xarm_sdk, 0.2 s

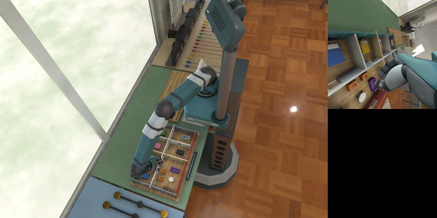R 224 455 904, -47 0 -88, 24 -96 -13, 14, tips 15 32 124, 21 62 125, 4 61 126. Base. Camera -114 826 2203, 29 -50 -82, -93 -34 -12
arm.set_servo_cartesian([224.2, 455.2, 904.0, -171.6, 26.7, 17.9])
arm.set_gripper_position(128)
arm.move_thumb(15.1, 32.0, 124.3)
arm.move_index(20.9, 61.7, 125.3)
arm.move_middle(4.4, 61.2, 125.5)
base.move(0.0, 0.0, 0.0)

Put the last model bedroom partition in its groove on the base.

arm.set_servo_cartesian([155.9, 453.2, 915.0, -164.8, 25.2, 32.4])
arm.set_gripper_position(131)
arm.move_thumb(15.2, 32.2, 124.3)
arm.move_index(20.9, 62.2, 125.8)
arm.move_middle(4.4, 61.1, 125.6)
base.move(-0.1, 0.0, 0.0)
